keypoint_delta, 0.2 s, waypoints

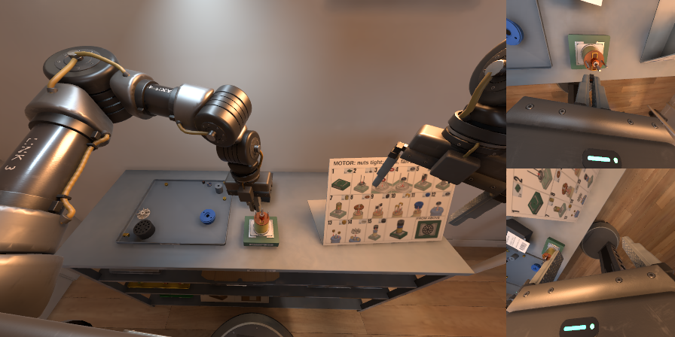R 299 250 196, 0 100 0, 70 0 -71, 110. L 6 411 286, 17 98 -4, 96 -17 -21, 7. Base. Camera 590, 0 67 74, 100 0 0

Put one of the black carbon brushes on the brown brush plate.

R500500500 L512504490501500510514499501
